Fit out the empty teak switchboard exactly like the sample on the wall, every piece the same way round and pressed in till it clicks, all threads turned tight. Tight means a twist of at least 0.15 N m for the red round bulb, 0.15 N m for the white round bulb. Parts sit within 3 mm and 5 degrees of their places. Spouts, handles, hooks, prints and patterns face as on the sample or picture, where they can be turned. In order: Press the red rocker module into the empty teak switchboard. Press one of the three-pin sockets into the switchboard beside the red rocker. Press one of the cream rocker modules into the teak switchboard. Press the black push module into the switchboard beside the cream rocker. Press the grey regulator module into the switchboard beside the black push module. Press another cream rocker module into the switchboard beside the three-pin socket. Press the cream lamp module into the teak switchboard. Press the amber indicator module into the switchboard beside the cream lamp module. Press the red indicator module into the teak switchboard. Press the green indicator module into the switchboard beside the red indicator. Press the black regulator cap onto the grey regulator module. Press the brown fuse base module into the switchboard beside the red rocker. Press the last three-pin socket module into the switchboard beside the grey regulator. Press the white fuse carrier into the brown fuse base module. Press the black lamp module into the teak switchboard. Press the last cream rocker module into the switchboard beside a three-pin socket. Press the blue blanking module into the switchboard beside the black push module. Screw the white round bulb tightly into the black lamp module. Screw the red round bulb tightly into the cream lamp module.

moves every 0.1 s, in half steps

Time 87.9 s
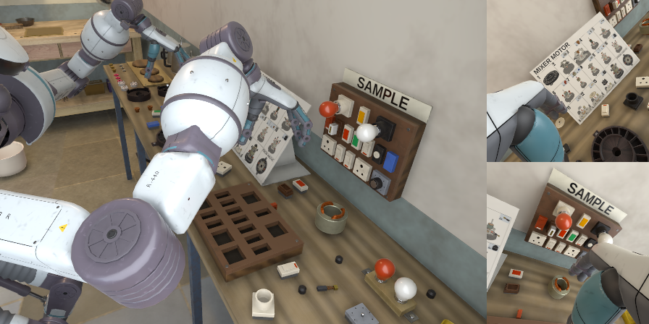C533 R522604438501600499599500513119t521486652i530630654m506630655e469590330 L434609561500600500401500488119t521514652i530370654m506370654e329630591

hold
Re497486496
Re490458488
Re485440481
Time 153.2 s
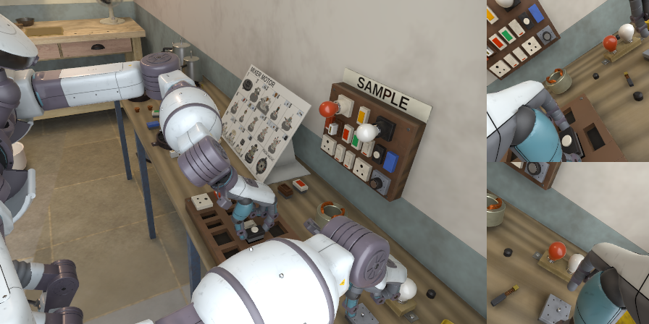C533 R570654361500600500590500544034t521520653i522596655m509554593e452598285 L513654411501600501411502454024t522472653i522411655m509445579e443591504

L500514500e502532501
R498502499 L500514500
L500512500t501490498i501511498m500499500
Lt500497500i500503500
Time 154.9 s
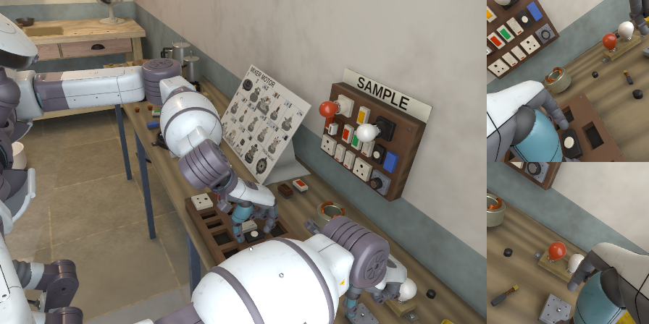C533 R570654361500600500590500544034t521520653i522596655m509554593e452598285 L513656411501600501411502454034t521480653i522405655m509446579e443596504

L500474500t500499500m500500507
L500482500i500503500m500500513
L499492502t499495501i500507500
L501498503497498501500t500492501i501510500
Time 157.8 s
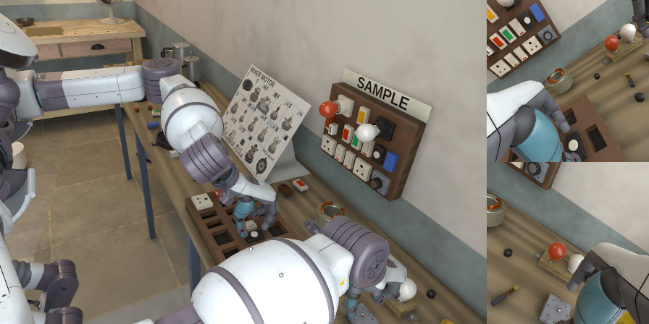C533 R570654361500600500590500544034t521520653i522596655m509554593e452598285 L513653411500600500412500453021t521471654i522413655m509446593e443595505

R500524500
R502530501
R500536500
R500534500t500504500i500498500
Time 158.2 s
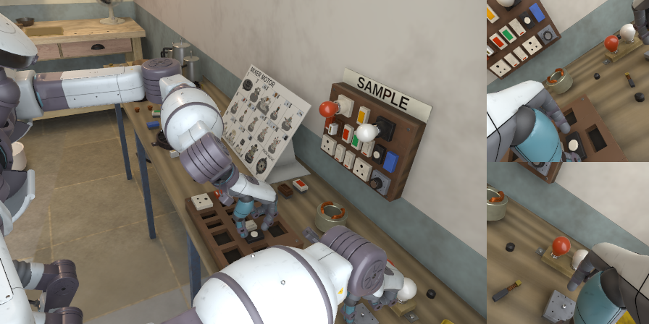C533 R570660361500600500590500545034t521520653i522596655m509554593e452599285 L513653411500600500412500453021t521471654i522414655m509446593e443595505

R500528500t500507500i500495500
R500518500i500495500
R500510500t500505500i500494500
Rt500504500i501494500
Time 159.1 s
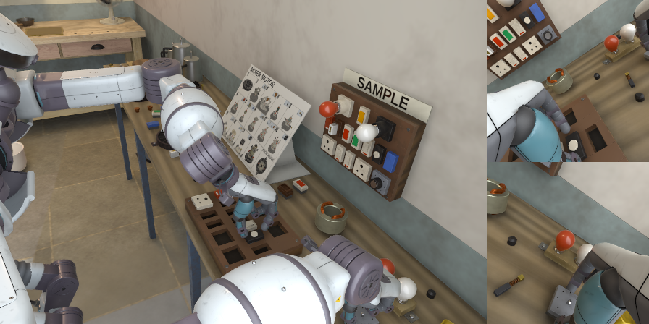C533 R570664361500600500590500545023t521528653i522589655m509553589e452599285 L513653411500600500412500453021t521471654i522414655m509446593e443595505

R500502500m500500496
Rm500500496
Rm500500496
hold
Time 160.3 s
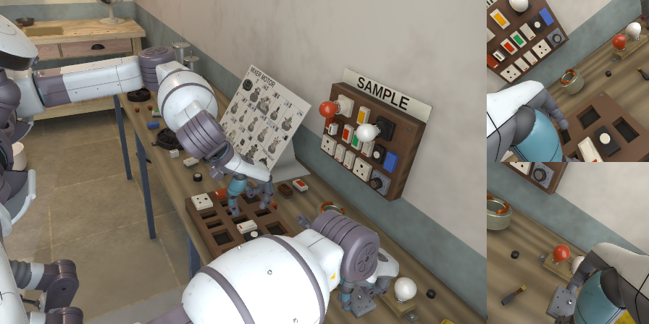C533 R564651364500600500590500544024t521528653i522589655m509555579e449598283 L509646427499600504407501464034t521480654i521404655m509446593e437590521

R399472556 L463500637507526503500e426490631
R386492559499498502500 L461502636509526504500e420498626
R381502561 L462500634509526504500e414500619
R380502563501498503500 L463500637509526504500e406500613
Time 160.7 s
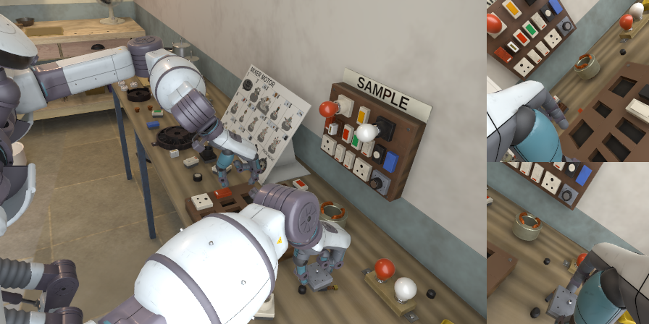C533 R542647375501600499589499545025t521528653i522589655m509556579e442600278 L501646455499599510402501481034t521480654i521404655m509446593e421589547

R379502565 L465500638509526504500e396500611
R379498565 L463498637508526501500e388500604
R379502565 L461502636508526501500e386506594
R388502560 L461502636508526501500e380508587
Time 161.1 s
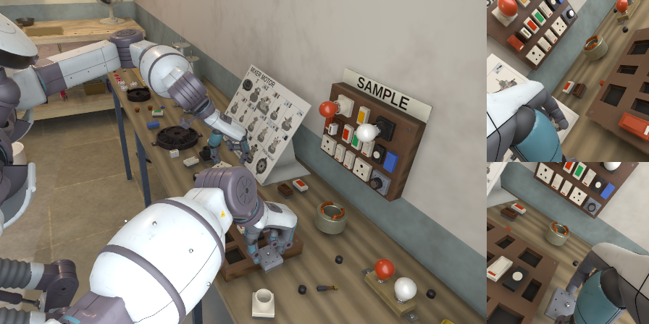C533 R521647386501600500589499545023t521528653i522588654m509556579e438601275 L495646480500599515400501498034t521480654i521404655m509446593e399590568

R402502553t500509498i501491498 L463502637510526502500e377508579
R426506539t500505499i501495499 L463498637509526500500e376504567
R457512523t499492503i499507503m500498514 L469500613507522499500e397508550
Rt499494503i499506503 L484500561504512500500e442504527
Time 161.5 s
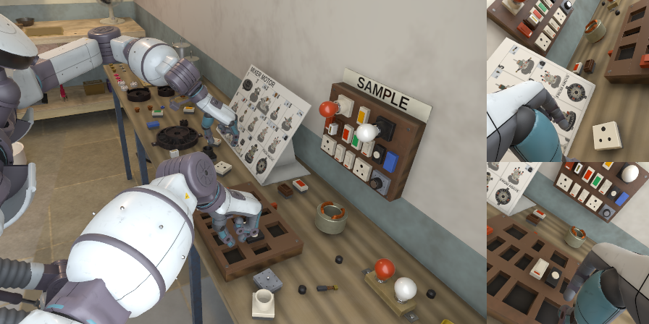C533 R502648396501600500589499545001t522543651i524574652m509555581e438601275 L487646510505598522402501518034t521480654i521404655m509446593e374591582

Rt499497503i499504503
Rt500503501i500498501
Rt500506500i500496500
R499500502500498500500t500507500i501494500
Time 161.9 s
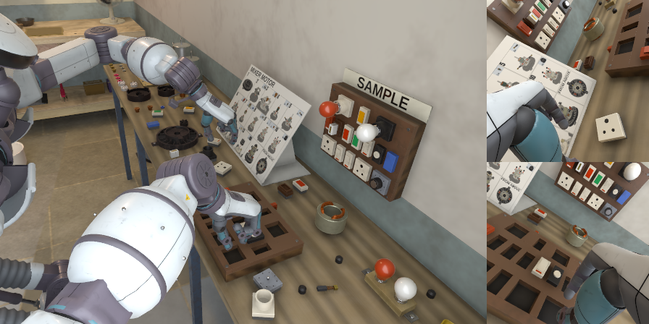C533 R503649396500600500589500545006t521539654i524578655m509554593e438601275 L486647512505597522402500520034t521480654i521404655m509446593e373591583

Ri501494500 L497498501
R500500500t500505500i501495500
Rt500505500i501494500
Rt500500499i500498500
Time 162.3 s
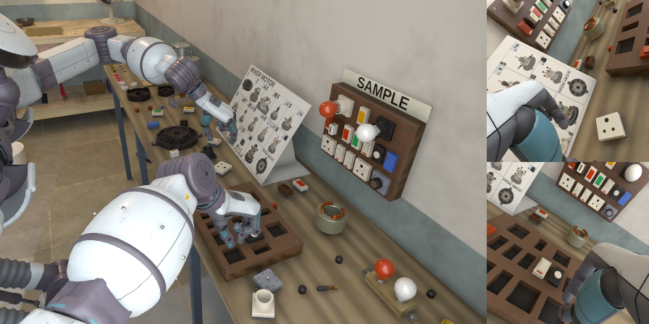C533 R502649396500600500589500546000t522546653i525571655m509554593e438601275 L486646512505597522402500520034t521480654i521404655m509446593e373591583

R503500497t500494500i499505500
R512500492500498500500t500489500i499510500
R535500476500494500500t500488500i499512499
R559500456500490500500t500488500i499512500
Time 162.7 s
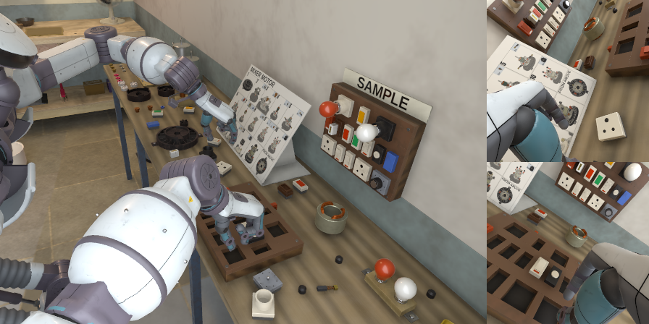C533 R505649394500600500588500548007t522538653i524578655m509554593e437601275 L486646512505597522402500520034t521480654i521404655m509446593e373591583

R576506442500488500500t500488500i498512500
R580516439501488498500t500488500i498512500
R564526454501490498500t500488500i498511500
R539530471500494500500
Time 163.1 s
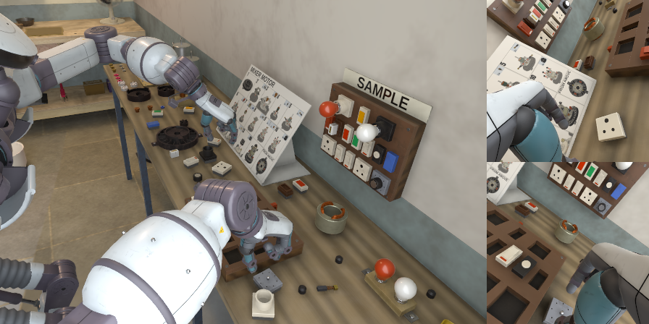C533 R520651383500600500584500555028t521525653i522592655m509554593e434603273 L486646512505597522402500520034t521480654i521404655m509446593e373591583

R516522488
hold
R500500500501500498500
hold
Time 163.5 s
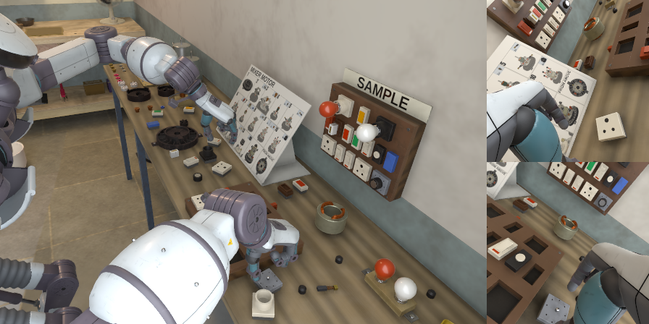C533 R522654382500600500583500556034t521520653i521596655m509554593e434603273 L486646512505597522402500520034t521480654i521404655m509446593e373591583

hold
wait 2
R499500502
hold
hold
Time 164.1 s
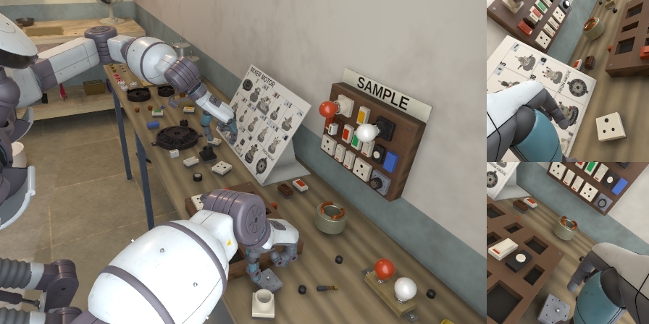C533 R522654382500600500583500556034t521520653i521596655m509554593e434603273 L486646512505597522402500520034t521480654i521404655m509446593e373591583

hold
R499506502
R498512504
R497522503
R497530501
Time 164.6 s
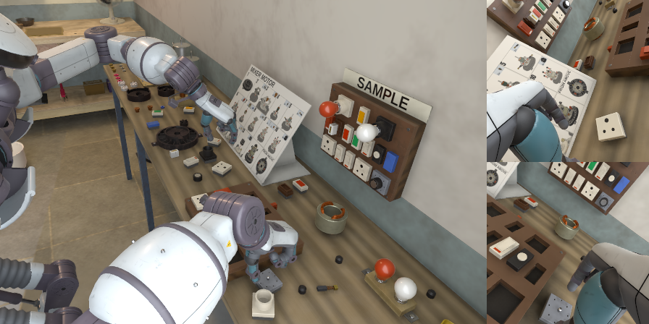C533 R522656382500600500583500556035t521520653i521596655m509554593e434603273 L486646512505597522402500520034t521480654i521404655m509446593e373591583

R498536499
R500534500t500503500i500497500
R500528500t500507500i501494500
R500520500t500506500
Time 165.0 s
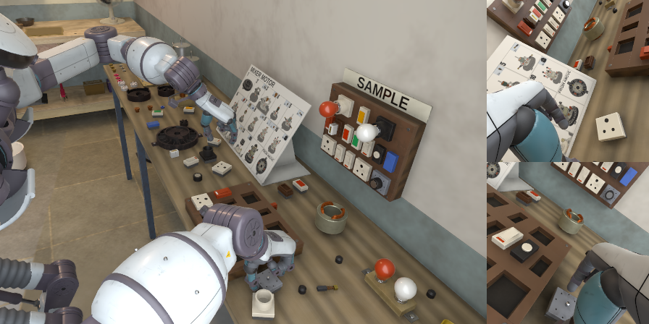C533 R522663382500600500583500556033t521521653i521595655m509554593e434604273 L486646512505597522402500520034t521480654i521404655m509446593e373591583

Rt500505500i501494500
Rt500504500i501494500
Rt500502499i500496499
Rt501508498i501491498m500500497
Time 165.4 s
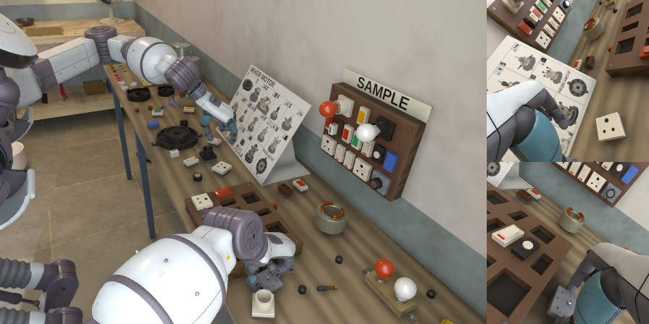C533 R522664382500600500583500556026t521525653i522589655m509554593e434604273 L486646512505597522402500520034t521480654i521404655m509446593e373591583

Rt501513497i502487497m500499496 L499500502
R500492500t501514498 L498500505
R497478501t501514498i502486498m500500496 L495500515500504500500
R491448505m500500496 L489500539503508499500
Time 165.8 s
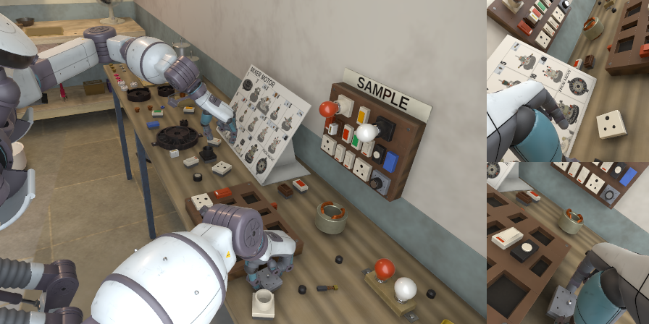C533 R522662382500600500583500556024t522527653i523588655m509554588e434603273 L486646514505597523402500522034t521480654i521404655m509446593e372591583

R481426513500502500500m500500496 L482500566504512500500
R458422531500506500500i501486497m500500496 L472502593505518498500e415506528
R437438549497510501500 L467508608505520498500e407510527
R424466558497514501500m500500496 L470526603505520498500e411518524
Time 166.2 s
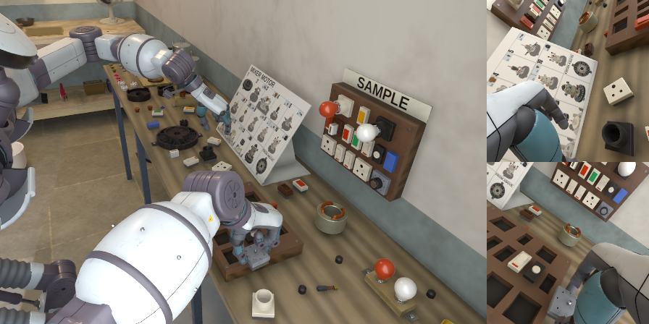C533 R512648389500600500586500551024t522526653i522588655m509554583e435602273 L480647533509596526406500533034t521480654i521404655m509446593e357593588

R425488556499514502500 L477544586505516498500e432524516
R442510542500510500500m500501497 L486548555504510500500e459518508
R465518524 L492534527502506501500e479512504
R484526511499502502500
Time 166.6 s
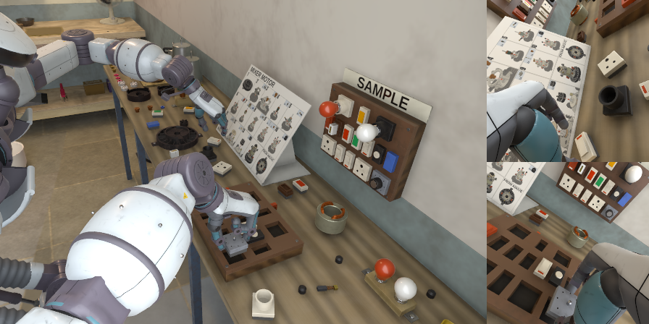C533 R501649397501600500589499546025t522526653i522588655m509555580e438600275 L478655543512596527408500540034t521480654i521404655m509446593e347597590

R497526503m500501499 L499506502
R499516502
R500506500
hold
hold
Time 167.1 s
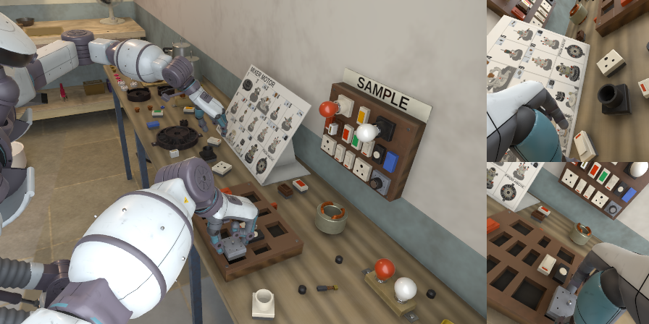C533 R501652397500600500589500546025t522526653i522588655m509556579e439601276 L478655543511596527408500540034t521480654i521404655m509446593e346597590

R503502499
R505504498
R505508498
R503510499
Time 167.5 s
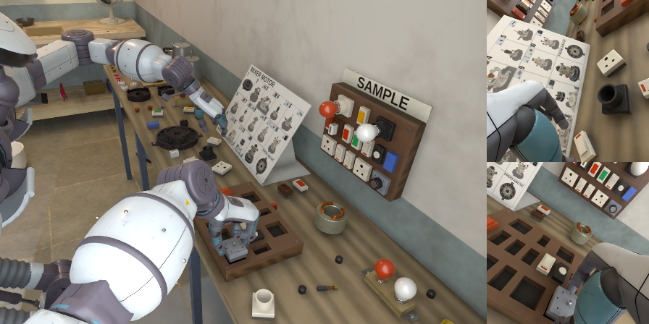C533 R502653397500600500589500546025t522526653i522588655m509556579e439601276 L478655543511596527408500540034t521480654i521404655m509446593e346597590

R500512500
R500514500
R500516500
R500514500t501511498i501490498
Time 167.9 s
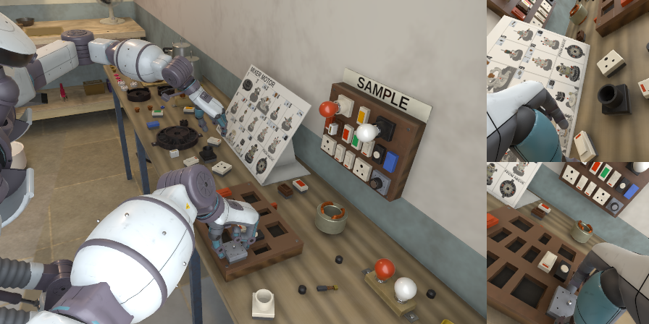C533 R502656397500600500589500546025t522526653i522588655m509556579e439601276 L478655543512596527408500540034t521480654i521404655m509446593e347597590

Rt500504500i500497500
Rt499500500i500501500
Rt500499500
Ri500501500
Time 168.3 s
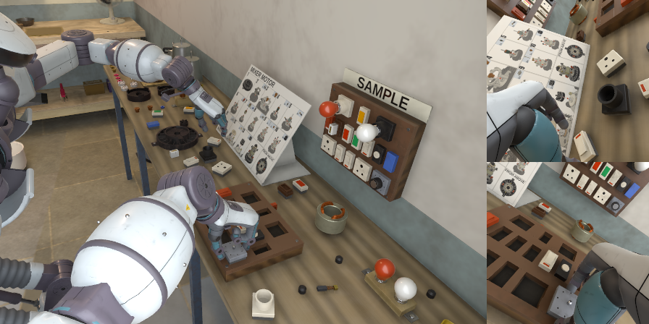C533 R502656397500600500589500546028t521524653i522589655m509556579e439601276 L478655543511596527408500540034t521480654i521404655m509446593e346597590

Rt500499500i500501500
Rt500498500i499504500
Rt500496500i499507500m500499504
Ri499507500m500499508
Rt500499500i499507500m500498509
Rm500500509
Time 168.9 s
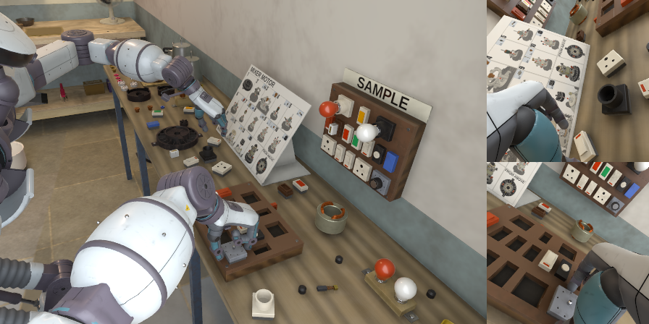C533 R502656397500600500589500546033t521520653i521595655m509554586e439601275 L478655543512596527408500540034t521480654i521404655m509446593e346597590

R500500500
R502496501m499501504
R502484501i500501500
R500474500i500498500
